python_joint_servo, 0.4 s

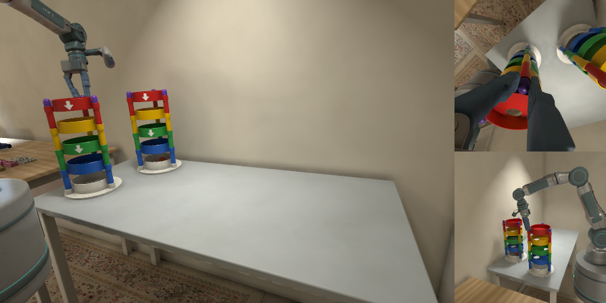R joints -16 18 92 -7 79 160, 510 104 360, -13 -17 -98, 62 -78 5, 20. Torso joints 94. Base. Camera -182 -865 397, 86 43 -28, 43 -90 -6
arm.servo_j([-0.279, 0.316, 1.611, -0.130, 1.386, 2.785])
arm.gripper.move(0.020)
torso.move(0.094)
base.move(0.000, 0.000, 0.000)

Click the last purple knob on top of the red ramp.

arm.servo_j([-0.279, 0.312, 1.618, -0.130, 1.383, 2.786])
arm.gripper.move(0.043)
